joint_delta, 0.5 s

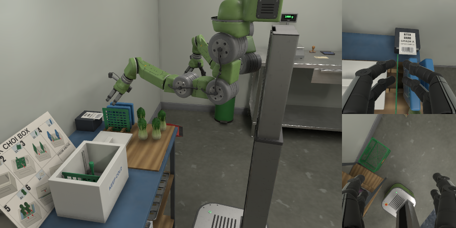R joints 46 -32 88 58 131 133 -134, 361 -486 187, 10 -11 -99, -77 -64 -1, 126, tips 18 -74 147, 18 74 147, -18 74 147, -18 -74 147. L joints -20 3 69 31 8 -81 143, 689 36 201, 61 3 -80, 13 -99 6, 12, tips 18 14 147, 18 -14 147, -18 -14 146, -18 14 146. Torso joints 818. Base. Camera -26 1199 759, 28 -86 -44, -95 -31 -1

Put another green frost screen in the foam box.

Ri500500500m500500500 L503494474501486541489499i500500500m500500500r500500500 B500500500
